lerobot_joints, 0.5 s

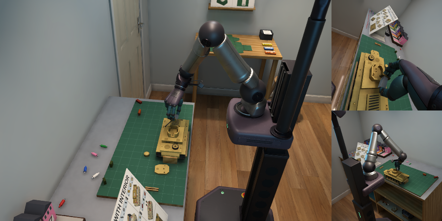R joints -17 39 -49 122 -100 -71 33, 414 -18 171, 3 6 -100, 44 90 6, 36, tips 15 21 124, 24 72 125, 6 72 125, -10 42 56, -22 42 51. Torso joints 801. Base. Camera 291 1112 1010, 12 -81 -58, -99 -15 0
{"j1.pos": -17.1, "j2.pos": 38.8, "j3.pos": -48.6, "j4.pos": 121.9, "j5.pos": -100.1, "j6.pos": -71.0, "j7.pos": 32.8, "grip.pos": 38, "thumb_x.pos": 15.2, "thumb_y.pos": 20.9, "thumb_z.pos": 124.4, "index_x.pos": 24.1, "index_y.pos": 72.0, "index_z.pos": 125.2, "middle_x.pos": 6.5, "middle_y.pos": 72.2, "middle_z.pos": 125.2, "ring_x.pos": -10.4, "ring_y.pos": 42.1, "ring_z.pos": 55.9, "little_x.pos": -21.9, "little_y.pos": 41.8, "little_z.pos": 50.8, "t1.pos": 800.5, "forward.pos": 0.0, "left.pos": 0.0, "turn_left.pos": 0.0}

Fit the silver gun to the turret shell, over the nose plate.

{"j1.pos": -22.9, "j2.pos": 40.3, "j3.pos": -43.4, "j4.pos": 116.5, "j5.pos": -108.3, "j6.pos": -74.1, "j7.pos": 28.3, "grip.pos": 23, "thumb_x.pos": 15.6, "thumb_y.pos": 36.2, "thumb_z.pos": 121.2, "index_x.pos": 22.9, "index_y.pos": 64.9, "index_z.pos": 123.7, "middle_x.pos": 6.4, "middle_y.pos": 63.9, "middle_z.pos": 123.0, "ring_x.pos": -10.6, "ring_y.pos": 42.4, "ring_z.pos": 55.6, "little_x.pos": -21.5, "little_y.pos": 41.7, "little_z.pos": 50.7, "t1.pos": 800.5, "forward.pos": -0.1, "left.pos": 0.0, "turn_left.pos": 0.0}
